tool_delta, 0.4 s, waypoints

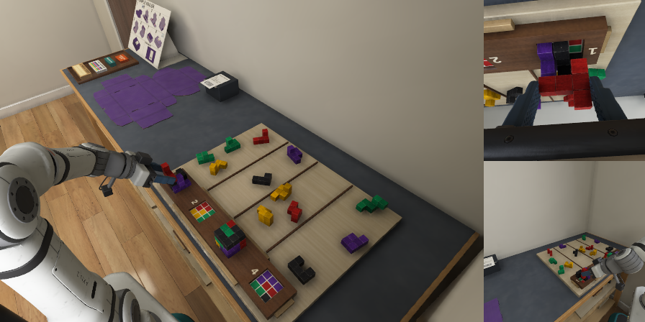R -269 624 619, 56 71 43, -61 0 79, 56. Camera 725, -4 69 73, 100 6 0

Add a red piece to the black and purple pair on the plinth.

R517499518500500500490
